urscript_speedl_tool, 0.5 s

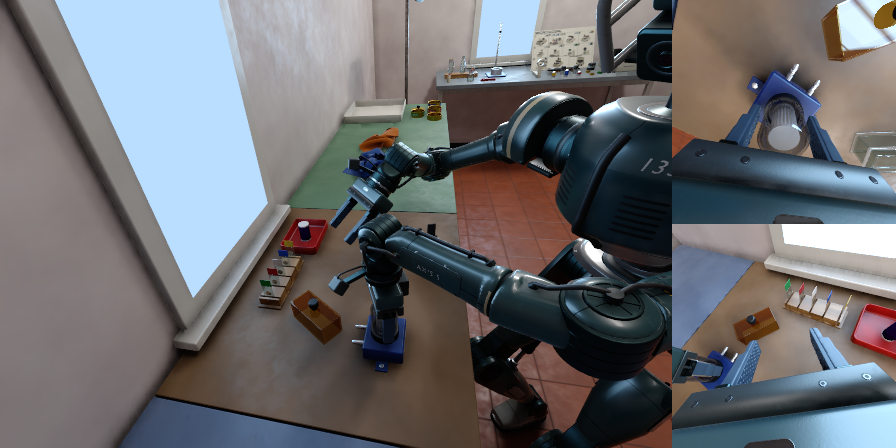R -30 440 651, -70 63 -32, -42 0 91, 70. L 40 535 456, -1 100 0, -13 0 99, 63. Base. Camera 603, -6 54 84, 99 10 0

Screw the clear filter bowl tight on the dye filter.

speedl(in_tool([0.000, 0.000, 0.000, 0.00, 0.00, 0.00]), a=5) # right
rq_move(93) # right
speedl(in_tool([-0.003, -0.002, -0.049, 0.00, -0.02, 0.23]), a=5) # left
rq_move(78) # left
set_base([0.000, 0.000, 0.000])
